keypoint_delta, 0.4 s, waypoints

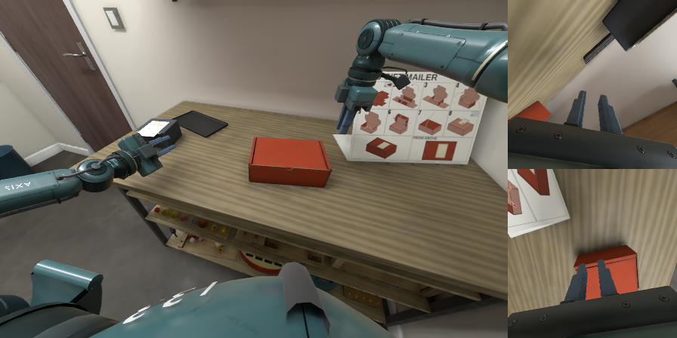R 260 243 451, -1 100 1, -11 0 -99, 19. L -279 307 466, 40 17 90, -46 -81 36, 22. Base. Head 12 42. Camera 400, 0 67 74, 100 0 0

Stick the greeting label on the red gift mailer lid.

R500500500500500500500500500 L424513529525482491504493500 E500500
